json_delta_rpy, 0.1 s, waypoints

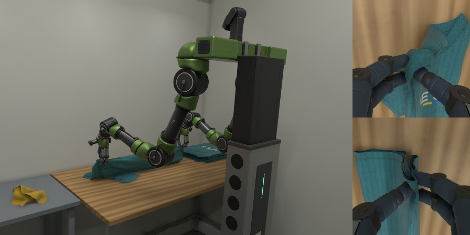R 624 -265 928, 10 1 -100, -99 -12 -10, 0, tips 0 -4 146, 12 12 146, -12 12 146. L 622 343 928, 9 -1 -100, 99 -13 10, 0, tips 0 7 145, 12 -10 147, -12 -10 146. Base. Camera -807 1124 1449, 72 -67 -16, -67 -74 5

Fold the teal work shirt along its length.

{"right": {"position": {"x": 17.9, "y": -0.4, "z": 18.1}, "rotation": {"roll": 0.2, "pitch": -1.2, "yaw": 0.0}, "thumb": {"thumb_x": 0.0, "thumb_y": 31.6, "thumb_z": -21.6}, "index": {"index_x": 0.0, "index_y": -24.7, "index_z": -12.6}, "middle": {"middle_x": 0.0, "middle_y": -24.6, "middle_z": -12.5}}, "left": {"position": {"x": 18.5, "y": 0.2, "z": 17.4}, "rotation": {"roll": 0.0, "pitch": -1.1, "yaw": 0.0}, "thumb": {"thumb_x": 0.0, "thumb_y": -31.3, "thumb_z": -20.6}, "index": {"index_x": 0.0, "index_y": 26.4, "index_z": -13.9}, "middle": {"middle_x": 0.0, "middle_y": 23.6, "middle_z": -12.3}}, "base": {"forward": 0.4, "left": -0.2, "turn_left": 0.0}}
